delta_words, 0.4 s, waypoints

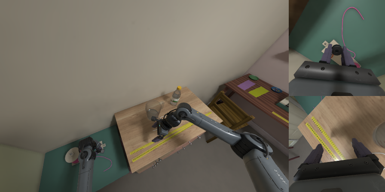R 70 688 237, -46 89 -7, 6 11 99, 94. L -368 872 163, 0 100 0, -49 0 -87, 32. Base. Camera 978, 0 76 65, 100 0 0

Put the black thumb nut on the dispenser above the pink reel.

R right 0 L left 74 up 26 near 17 ccw 45 close 3 B500500500
